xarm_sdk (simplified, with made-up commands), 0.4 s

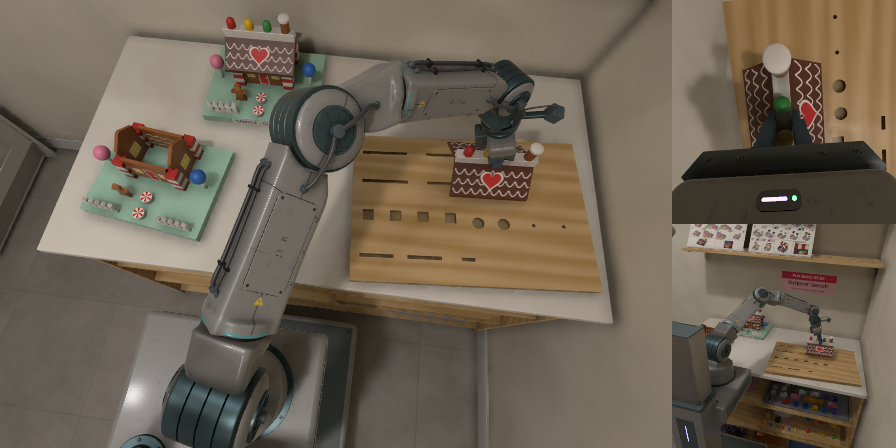R 592 -448 117, 3 -35 -94, -100 -6 -1, 21. Base. Camera 144 -149 797, 34 5 -94, 13 -99 0
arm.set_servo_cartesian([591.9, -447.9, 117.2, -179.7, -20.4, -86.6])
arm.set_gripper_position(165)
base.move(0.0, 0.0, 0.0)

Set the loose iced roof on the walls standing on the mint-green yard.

arm.set_servo_cartesian([577.8, -345.6, 129.2, -179.8, -20.1, -88.3])
arm.set_gripper_position(3)
